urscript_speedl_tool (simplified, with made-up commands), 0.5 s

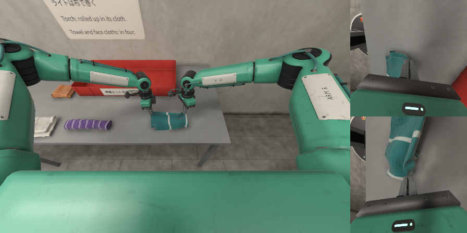R 57 561 428, -5 99 -13, -43 10 90, 3. L -146 562 423, 5 99 -12, -1 12 99, 2. Base. Head 0 55. Camera 627, 0 82 57, 100 0 0

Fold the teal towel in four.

right: speedl(in_tool([-0.029, 0.061, 0.055, 0.14, 0.06, 0.01]), a=5)
right: rq_move(247)
left: speedl(in_tool([0.006, 0.067, 0.055, 0.14, 0.00, -0.01]), a=5)
left: rq_move(248)
set_base([0.000, 0.000, 0.000])
set_head([0.00, 0.00])
